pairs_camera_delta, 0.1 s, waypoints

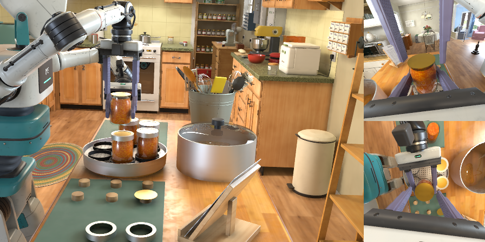R -202 -99 1446, -5 96 26, 97 10 -21, 84. L -203 -24 1444, 5 58 -82, -100 -3 -9, 72. Camera 561, 5 -96 -26

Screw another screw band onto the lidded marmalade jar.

R: position x=+0 y=-9 z=-4 rotation rx=-0.3 ry=+0.2 rz=-0.3 | L: position x=-1 y=-1 z=+0 rotation rx=+0.0 ry=-0.1 rz=-0.1 grip=-10
